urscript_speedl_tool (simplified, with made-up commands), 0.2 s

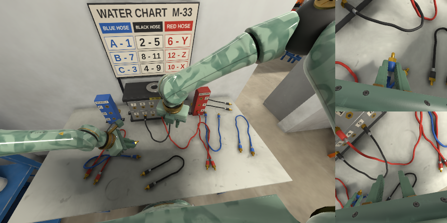R 21 400 288, 3 99 12, 95 1 -31, 32. L -174 514 247, 48 83 29, 53 -1 -85, 15. Base. Camera 580, 0 75 67, 100 0 0

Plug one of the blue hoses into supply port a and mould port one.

right: speedl(in_tool([0.000, 0.000, 0.000, 0.00, 0.00, 0.00]), a=5)
right: rq_move(180)
left: speedl(in_tool([0.150, -0.039, -0.174, 0.20, -0.18, -0.32]), a=5)
left: rq_move(254)
set_base([0.000, 0.000, 0.00])
